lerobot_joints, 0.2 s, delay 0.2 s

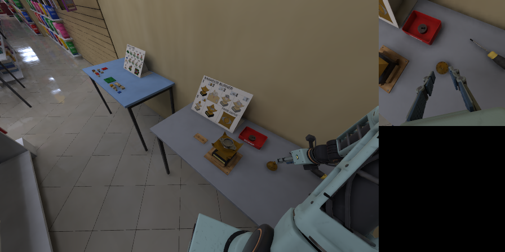R joints 25 34 -8 118 60 26 75, 495 -189 122, 37 13 -92, 33 -94 0, 44. Torso joints 412. Base. Camera -4 162 749, 66 23 -72, 34 -94 0
{"j1.pos": 24.9, "j2.pos": 33.6, "j3.pos": -8.4, "j4.pos": 117.6, "j5.pos": 59.7, "j6.pos": 26.2, "j7.pos": 75.3, "grip.pos": 32, "t1.pos": 411.7, "forward.pos": 0.0, "left.pos": 0.0, "turn_left.pos": 0.0}

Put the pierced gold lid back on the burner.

{"j1.pos": 25.1, "j2.pos": 34.3, "j3.pos": -7.9, "j4.pos": 117.3, "j5.pos": 60.3, "j6.pos": 25.6, "j7.pos": 74.8, "grip.pos": 32, "t1.pos": 411.6, "forward.pos": -0.1, "left.pos": 0.0, "turn_left.pos": 0.0}
